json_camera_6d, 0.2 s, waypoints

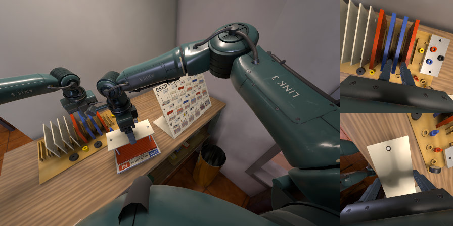R -160 77 455, 0 74 67, -46 -60 66, 87. L -387 10 544, -18 59 79, 73 -46 51, 25. Base. Camera 503, 0 -74 -67
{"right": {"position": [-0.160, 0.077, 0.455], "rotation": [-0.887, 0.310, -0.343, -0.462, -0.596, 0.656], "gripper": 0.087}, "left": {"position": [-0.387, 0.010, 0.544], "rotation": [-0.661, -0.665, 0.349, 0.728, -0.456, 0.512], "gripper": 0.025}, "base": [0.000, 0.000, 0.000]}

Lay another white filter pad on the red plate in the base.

{"right": {"position": [-0.160, 0.097, 0.473], "rotation": [-0.887, 0.311, -0.342, -0.462, -0.597, 0.656], "gripper": 0.079}, "left": {"position": [-0.387, 0.009, 0.544], "rotation": [-0.660, -0.666, 0.349, 0.730, -0.456, 0.509], "gripper": 0.025}, "base": [0.000, 0.000, 0.000]}
